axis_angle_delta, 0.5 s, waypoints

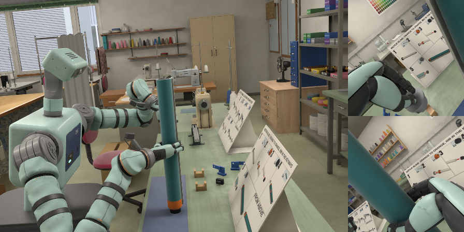R 466 -75 252, 19 98 -3, 98 -19 0, 43, tips 13 10 104, 18 65 105, 4 66 105. L 460 94 260, 13 -21 -97, -96 23 -18, 3, tips 12 -31 104, 18 -46 106, 3 -48 105. Base. Camera 510 -1244 599, -2 98 -21, 100 0 -8

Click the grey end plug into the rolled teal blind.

right position: 0.0 0.0 0.0; gripper: 2.9; thumb: 0.1 2.6 -0.5; index: -0.1 -1.7 -0.3; middle: 0.0 -1.0 -0.3
left position: 0.4 -1.5 12.7; rotation: 0.09 -0.05 -0.99 15.7; gripper: 0.0; thumb: 0.2 -1.6 -0.6; index: -0.1 1.1 -0.5; middle: 0.1 0.6 -0.3
base: 0.0 0.0 0.0
